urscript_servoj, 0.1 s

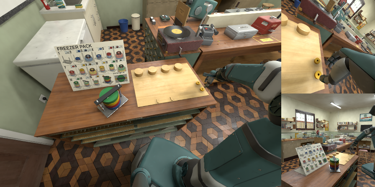R joints -2 14 112 18 0, 601 34 902, 0 0 -100, 100 3 0, 38, tips 15 20 125, 21 73 125, 4 73 125. Torso joints 481. Base. Head 30 56. Camera 2 208 1421, 49 28 -83, 49 -87 0
servoj([-0.0341, 0.2399, 1.9475, 0.3091, 0.0051])
rq_move(155)
set_thumb([0.015, 0.020, 0.125])
set_index([0.021, 0.073, 0.125])
set_middle([0.004, 0.073, 0.125])
set_torso([0.481])
set_base([0.000, 0.000, 0.0000])
set_head([0.5178, 0.9760])

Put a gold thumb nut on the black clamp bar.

servoj([-0.0288, 0.2402, 1.9522, 0.3027, -0.0017])
set_base([0.000, 0.000, -0.0004])
